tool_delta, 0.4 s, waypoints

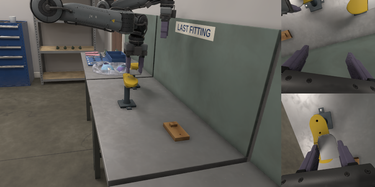R -17 261 972, -4 100 3, 96 3 28, 47. L 121 110 1101, 0 100 0, 17 0 98, 94. Base. Camera 1243, 2 36 93, 100 -5 0

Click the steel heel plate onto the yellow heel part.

R531486505500500500490 L500500500 B500500500
